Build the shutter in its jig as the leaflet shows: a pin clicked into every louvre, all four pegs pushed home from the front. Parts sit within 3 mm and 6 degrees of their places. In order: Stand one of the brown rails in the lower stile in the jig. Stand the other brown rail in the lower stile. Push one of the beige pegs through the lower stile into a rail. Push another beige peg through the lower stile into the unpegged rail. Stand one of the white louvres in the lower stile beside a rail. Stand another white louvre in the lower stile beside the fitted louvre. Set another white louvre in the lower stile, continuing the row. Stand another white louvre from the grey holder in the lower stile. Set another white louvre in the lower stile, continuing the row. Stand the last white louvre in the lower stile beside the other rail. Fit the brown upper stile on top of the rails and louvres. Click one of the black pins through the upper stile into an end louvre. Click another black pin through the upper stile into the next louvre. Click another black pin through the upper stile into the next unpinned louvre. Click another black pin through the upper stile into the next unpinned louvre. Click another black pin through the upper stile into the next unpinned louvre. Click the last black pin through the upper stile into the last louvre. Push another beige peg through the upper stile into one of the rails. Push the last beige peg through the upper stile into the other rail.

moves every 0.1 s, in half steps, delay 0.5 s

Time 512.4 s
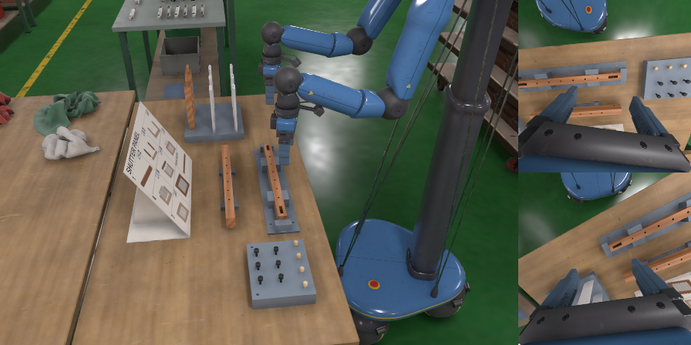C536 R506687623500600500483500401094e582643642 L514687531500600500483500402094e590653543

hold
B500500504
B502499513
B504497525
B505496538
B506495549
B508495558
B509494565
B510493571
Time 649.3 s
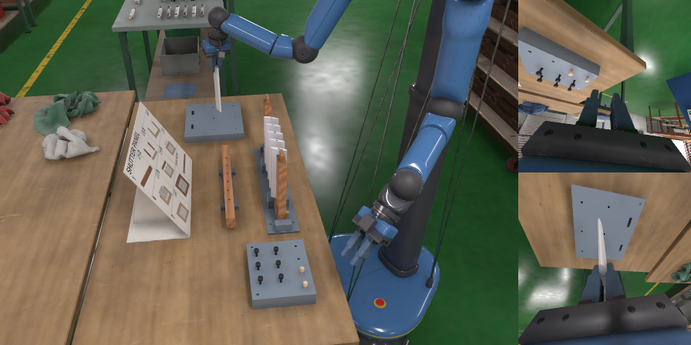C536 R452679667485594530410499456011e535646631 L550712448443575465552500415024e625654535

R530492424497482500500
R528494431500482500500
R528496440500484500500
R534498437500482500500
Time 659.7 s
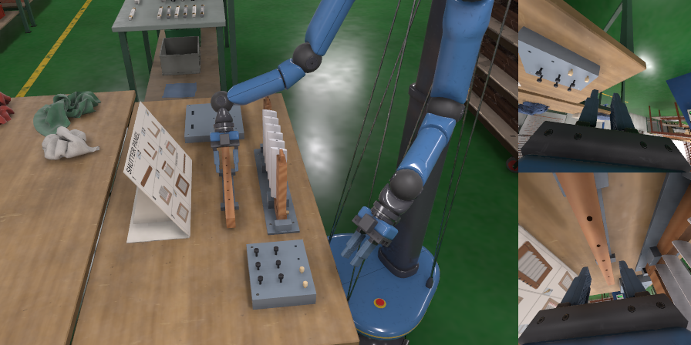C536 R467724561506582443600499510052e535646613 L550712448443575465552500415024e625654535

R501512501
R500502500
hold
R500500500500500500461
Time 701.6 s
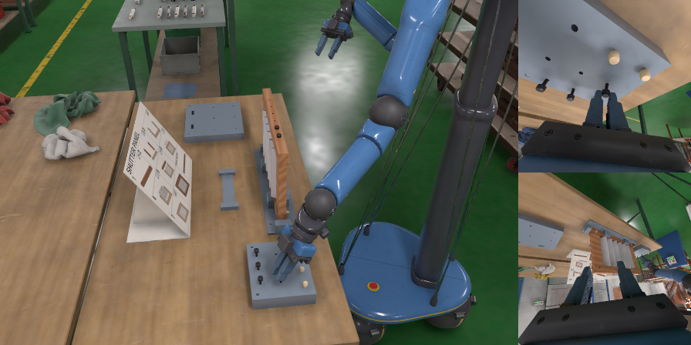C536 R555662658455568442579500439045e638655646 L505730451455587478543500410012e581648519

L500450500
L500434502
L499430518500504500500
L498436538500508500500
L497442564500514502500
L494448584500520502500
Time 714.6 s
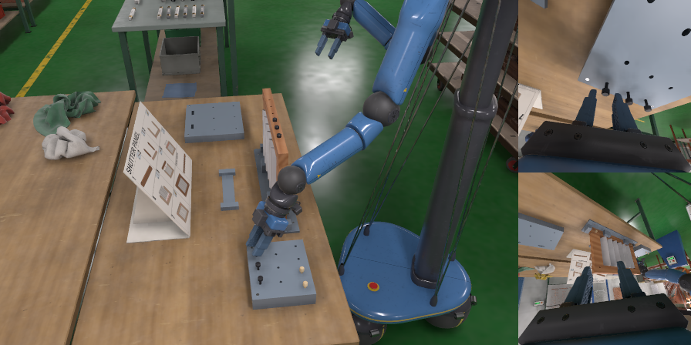C536 R555662657455568442579500439045e638655646 L489729475455587479543500410030e579649528

hold
hold
hold
hold
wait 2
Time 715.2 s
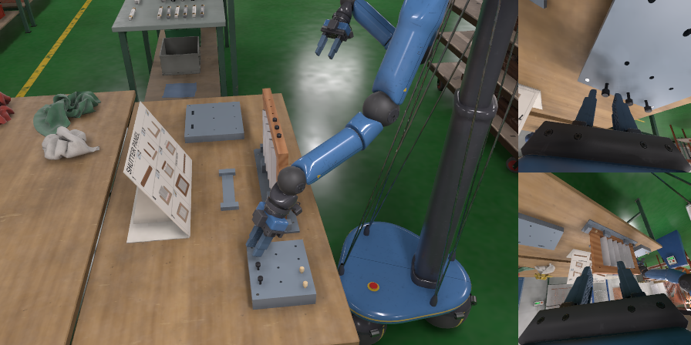C536 R555662658455568442579500439045e638655646 L489729475455587479543500410028e578649528

L500486500
L500470500
L500450500
L502434504
L501426516500504500500
L498426532500512500500
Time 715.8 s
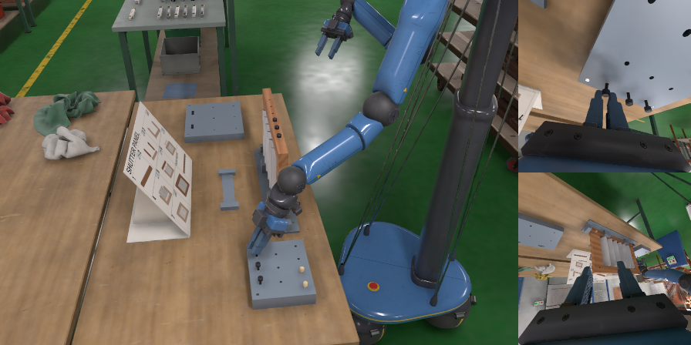C536 R555662658455568442579500439045e638655646 L489729475455587479543500410012e578649528

L495426554502520500500
L494428572502524498500
L494438570502522500500
L495450560502520500500
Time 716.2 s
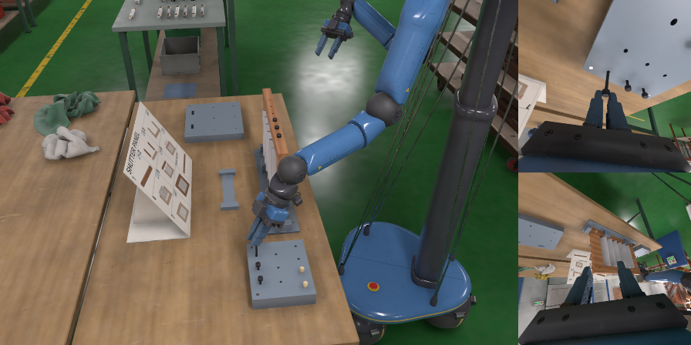C536 R555662658455568442579500439045e638655646 L489719475455587479543500410012e581651530

L495450560502520500500
L497448564502520500500
L497452560502518500500
L497454556502518500500
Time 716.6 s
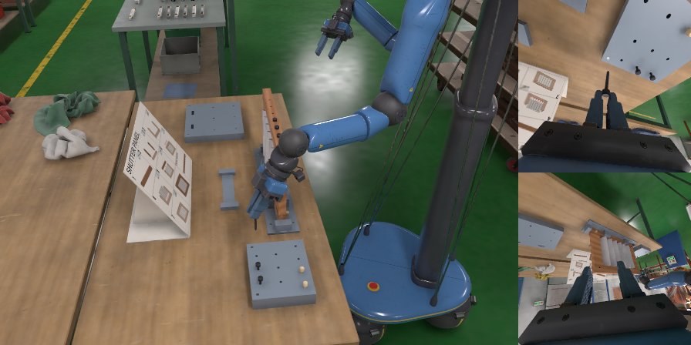C536 R555662658455568442579500439045e638655646 L489702486453587485531500405012e586652534

L499452560502520500500
L499450566500520502500
L499454564500518502500
L501460558502516500500
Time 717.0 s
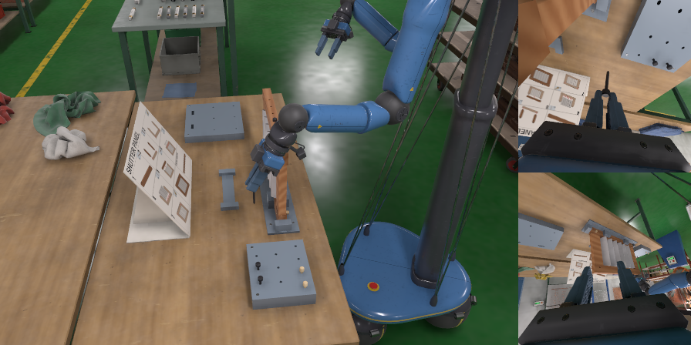C536 R555662658455568442579500439045e638655646 L488691500451587493517501401012e588653537

L503458562502518500500
L502456568500520502500
L505460564500518502500
L507466558502516500500
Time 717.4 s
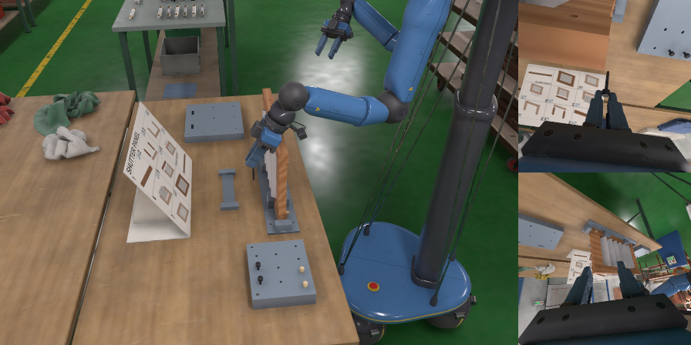C536 R555662658455568442579500439045e638655646 L488680513450587500502501400012e589653539

L509464565502518500500
L510464571500520502500
L513468567500520502500
L515474563500518500500
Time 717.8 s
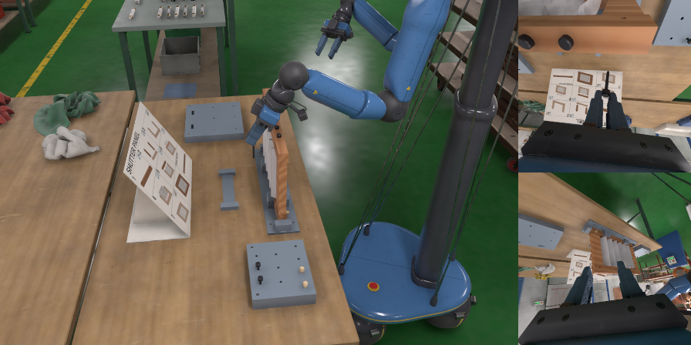C536 R555662658455568442579500439045e638655646 L488670527450586507489501401012e588653541

L517478565500518500500
L520480569500520500500
L526484569498522500500
L530490570498522500500
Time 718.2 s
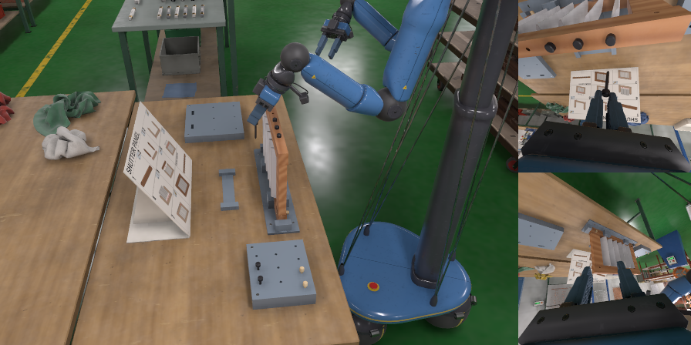C536 R555662658455568442579500439045e638655646 L490663542450586514475501403012e587653542

L538496572500522498500
L542504570500522498500
L530514548498516498500
L513518521
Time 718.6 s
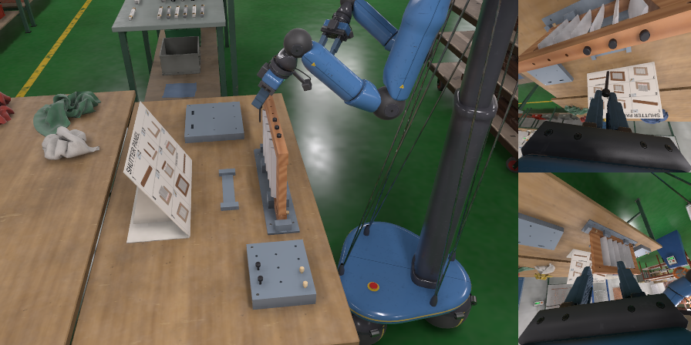C536 R555662658455568442579500439045e638655646 L494657557453586520462501408012e587653544

L502514506
L500506500502502500500
hold
hold
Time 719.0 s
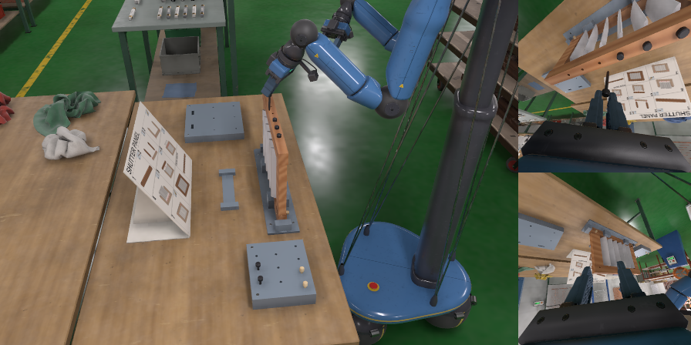C536 R555662658455568442579500439045e638655646 L502657572457586527447500415012e591654546

hold
hold
hold
L500502500
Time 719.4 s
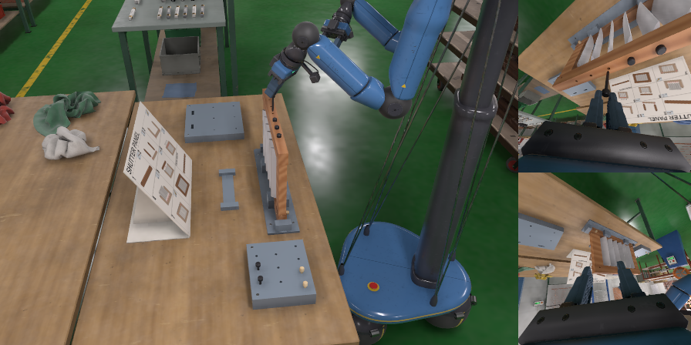C536 R555662658455568442579500439045e638655646 L503659575459587528444500417012e593654546

L500506500498500498500
L500510500498500496500
L500512500
L500512500
L500510500
L500510498
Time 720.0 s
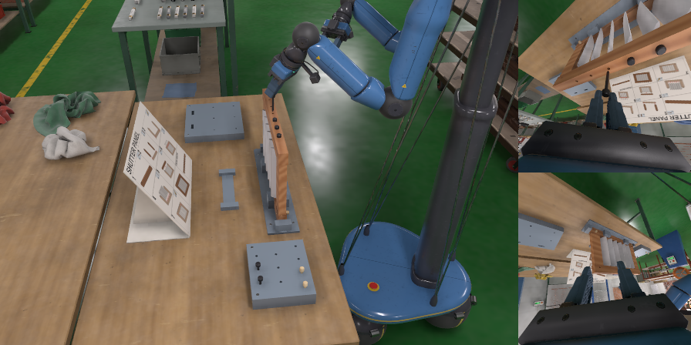C536 R555662658455568442579500439045e638655646 L503660575459586528443500417012e593654546

L500510498
L500510500
L500512500
L502512500
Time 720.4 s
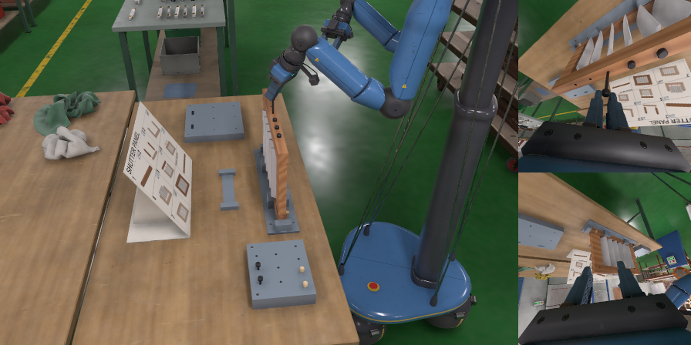C536 R555662658455568442579500439045e638655646 L503662575460587528443500418012e593654546

L502510500
L500510500
L500512500
L500514500
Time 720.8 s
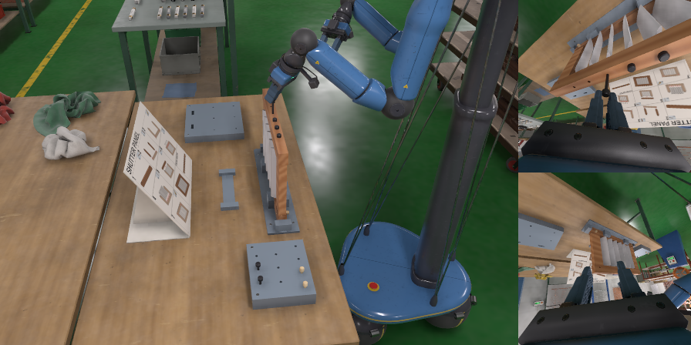C536 R555662658455568442579500439045e638655646 L503664575460587528444500417012e594654546

L500514500
L500514500
L500518500
L500520500
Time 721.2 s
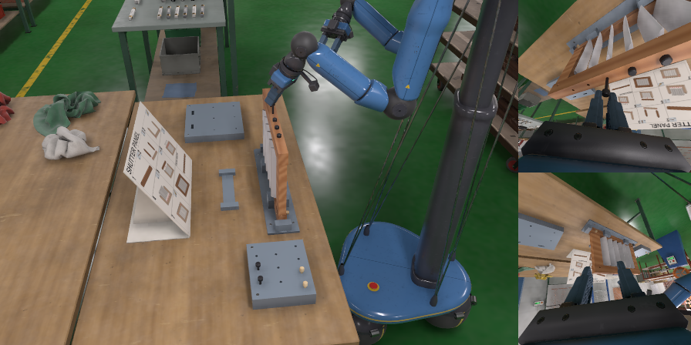C536 R555662658455568442579500439045e638655646 L503667575460587528444500417012e596654546

L498522500
L498520500
L500518500
L500518500
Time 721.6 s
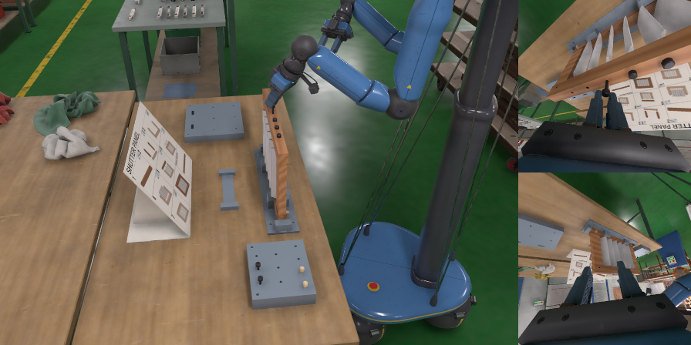C536 R555662658455568442579500439045e638654646 L503668575460587528444500417012e597654546

L500518500
L500518500
L500516500
L500512500
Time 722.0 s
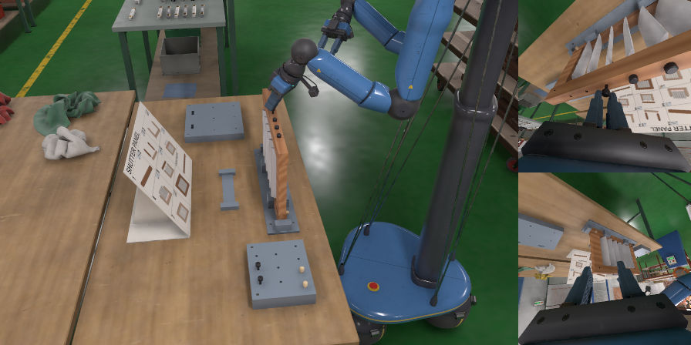C536 R555662658455568442579500439045e638655646 L503671575460587528443500418012e598654545

L500506500
L500502500
L500500500
hold
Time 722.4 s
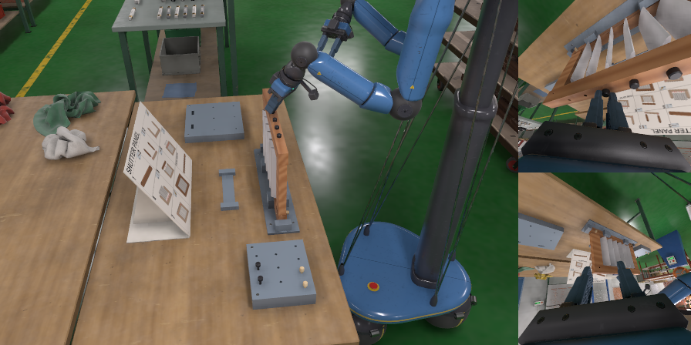C536 R555662658455568442579500439045e638655646 L503674575460587528443500418012e599654545

hold
L500500500
L500500500500500500514
hold
hold
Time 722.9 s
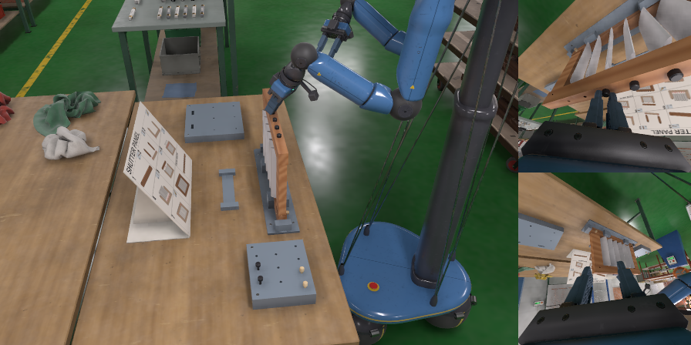C536 R555662658455568442579500439045e638655646 L503674575460587528443500418012e599654545

hold
hold
hold
hold
hold
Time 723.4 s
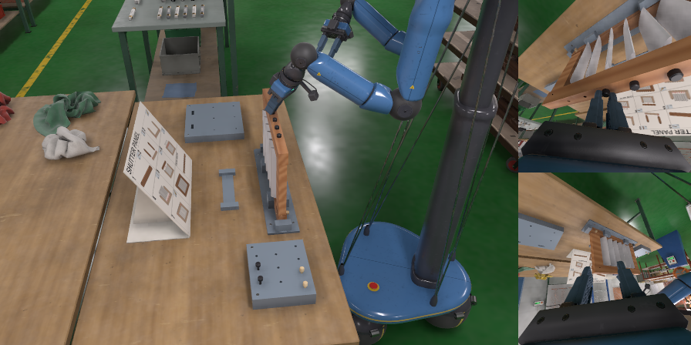C536 R555662658455568442579500439045e638655646 L503674575460587528443500418012e599654545

L500486500
L498472498500498500504
L491464482500494500500
L484464461500490500500
L475482435500484500500
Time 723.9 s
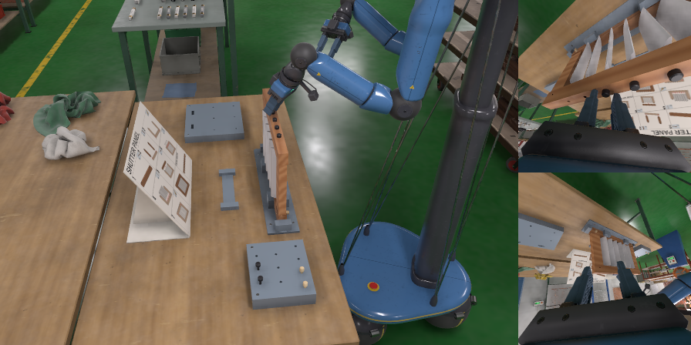C536 R555662658455568442579500439045e638655646 L503674575460587528443500418026e599654545

L466506414500478500500
L470516418500480500500
L478514431498482500500
L480516431498482500500
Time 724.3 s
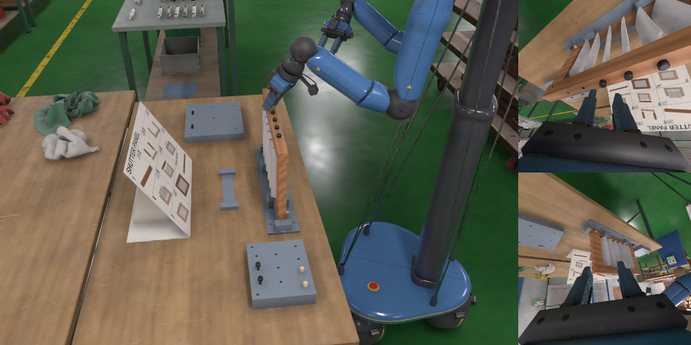C536 R555662658455568442579500439045e638655646 L502668572459587526446500416030e597654546

L480518427500480500500
L483520433500482500500
L485520439498484500500
L485524433498482500500
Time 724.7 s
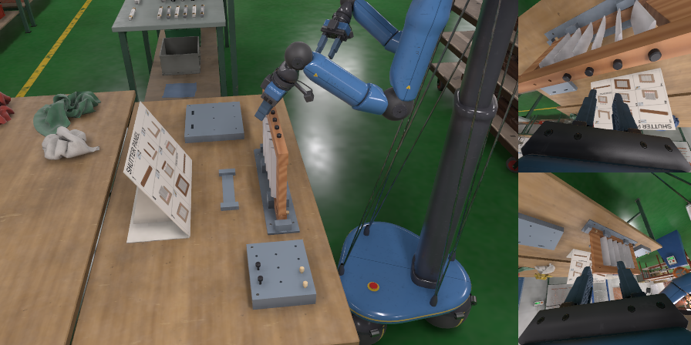C536 R555662658455568442579500439045e638655646 L496669555456587521459501409030e593654544

L486528425500480500500
L490526431500482500500
L491524439498484500500
L491528433498482502500
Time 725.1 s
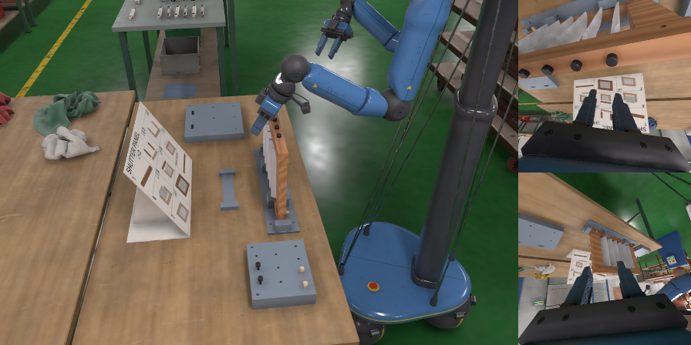C536 R555662658455568442579500439045e638655646 L492673540454587514471501404030e591654543

L494534428500480502500
L495532434500482500500
L497530442498484500500
L497534438498484500500
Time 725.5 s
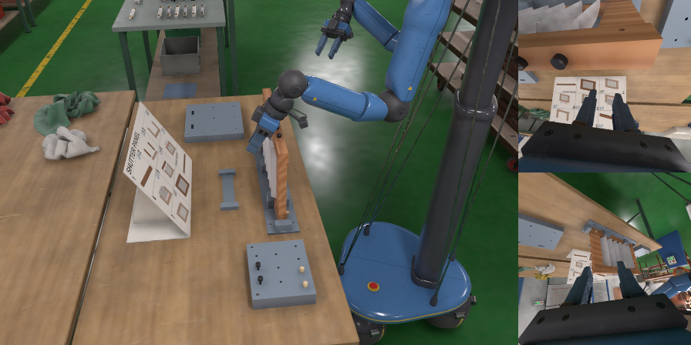C536 R555662658455568442579500439045e638655646 L489679525452588508485501401030e590653541

L498540430500482500500
L499538434500482500500
L501534442498484502500
L503538438498482502500
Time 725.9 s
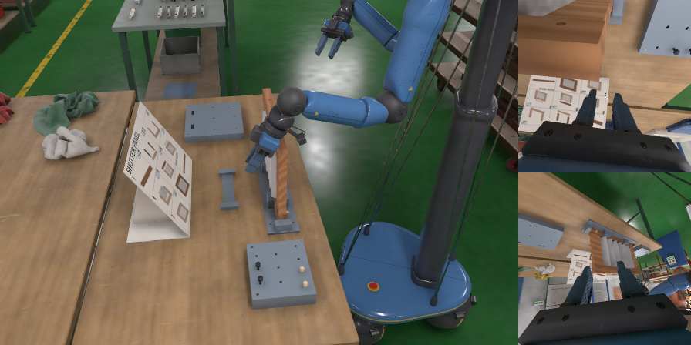C536 R555662658455568442579500439045e638655646 L487686510451587501498500400030e588653538

L506544432498480500500
L505542438498482500500
L505538444500486500500
L507546440500484502500
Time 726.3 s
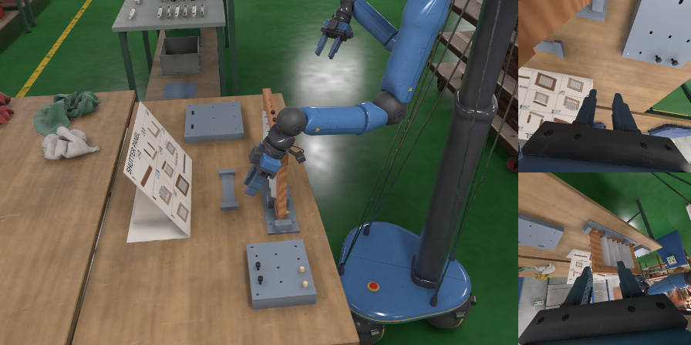C536 R555662658455568442579500439045e638655646 L487694496452587495511500401030e586652536

L510554430498480502500
L510556428498478500500
L511552435500480500500
L508538452500486500500
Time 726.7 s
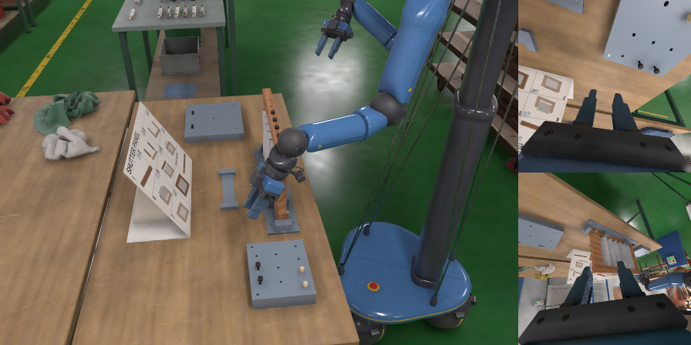C536 R555662658455568442579500439045e638655646 L488704482453587488524500403030e584652532

L505522472498492500500
L503510488498496500500
hold
L500498500
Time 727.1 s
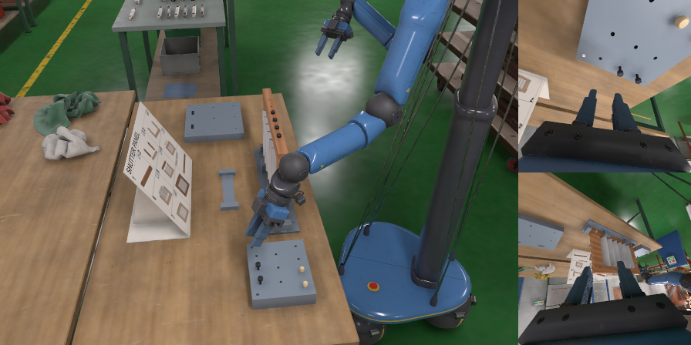C536 R555662658455568442579500439045e638655646 L489716467454587481538500408030e580650527

hold
hold
hold
hold
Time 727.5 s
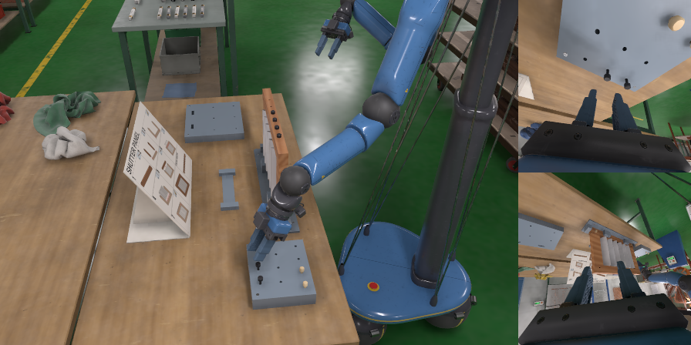C536 R555662657455568442579500439045e638655646 L490720462455587478543499410030e577648523

L500508500
L502518500502500502500
L502530500
L500538498
L500532498
